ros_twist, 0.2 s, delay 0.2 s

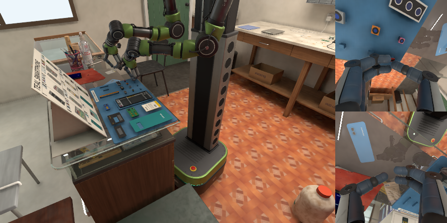R 361 -373 52, 0 0 -100, -36 93 0, 11, tips 0 -15 130, 12 14 130, -12 14 130. L 329 -230 15, -13 -15 -98, 4 -99 14, 0, tips 0 9 129, 12 -9 131, -12 -6 130. Base. Camera 862 657 501, -54 -60 -59, -73 69 -3

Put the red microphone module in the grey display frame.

right_twist: {linear: {x: 0.000, y: 0.000, z: 0.000}, angular: {x: 0.00, y: 0.00, z: 0.00}}
right_gripper: {position: 0.011}
right_thumb: {thumb_x: 0.000, thumb_y: 0.000, thumb_z: 0.000}
right_index: {index_x: 0.000, index_y: 0.000, index_z: 0.000}
right_middle: {middle_x: 0.000, middle_y: 0.000, middle_z: 0.000}
left_twist: {linear: {x: 0.043, y: 0.205, z: 0.022}, angular: {x: 0.00, y: 0.00, z: 0.00}}
left_gripper: {position: 0.000}
left_thumb: {thumb_x: 0.000, thumb_y: 0.000, thumb_z: 0.000}
left_index: {index_x: 0.000, index_y: 0.000, index_z: 0.000}
left_middle: {middle_x: 0.000, middle_y: 0.000, middle_z: 0.000}
cmd_vel: {linear: {x: 0.000, y: 0.000}, angular: {z: 0.00}}
